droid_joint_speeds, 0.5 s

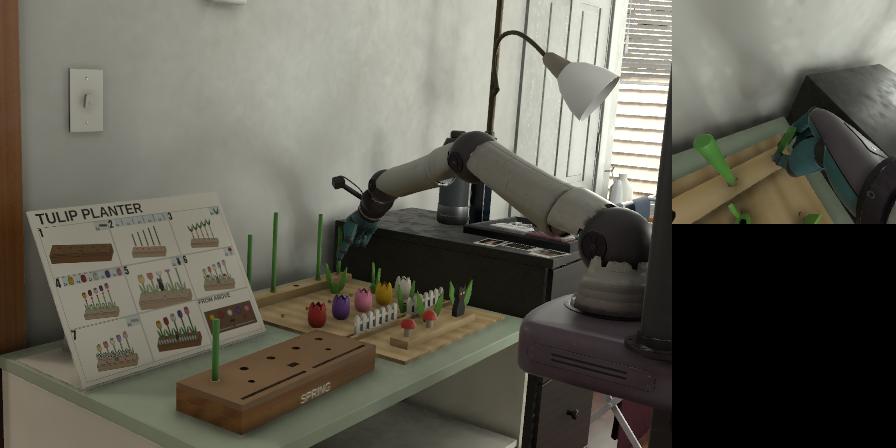R joints 20 73 -12 34 15 31 28, 819 -290 81, 27 24 -93, 65 -76 0, 0, tips 15 35 124, 16 55 125, 6 43 71, -10 40 63, -21 39 57. Torso joints 612. Base. Camera -331 1245 495, 60 -78 -17, -79 -61 5

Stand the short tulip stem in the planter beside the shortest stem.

[0.00, -0.06, -0.01, -0.02, -0.01, 0.08, 0.01, 1.00, 0.000, 0.000, 0.000, 0.000, -0.002, 0.000, 0.000, 0.000, -0.009, 0.000, 0.001, -0.006, -0.001, 0.000, -0.004, 0.000, 0.000, 0.000, 0.000]
